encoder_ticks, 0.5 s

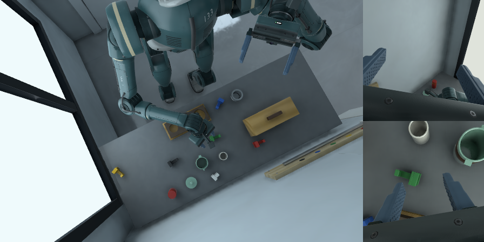R joints 37 18 -47 101 -148 87 21, 500 -42 99, 37 23 -90, 51 -86 -1, 59. L joints 70 42 -10 144 -111 84 30, 359 123 577, 77 -64 -7, -64 -74 -21, 110. Torso joints 446. Base. Camera 504 -159 1213, -11 3 -99, 33 94 -1
2468,2249,1512,3194,359,3041,2287,59,2847,2526,1938,3683,784,3001,2391,110,446,0,0,2048

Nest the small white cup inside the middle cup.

2635,2139,1408,2922,374,2968,2403,59,2848,2526,1938,3684,784,3001,2392,110,446,0,0,2048
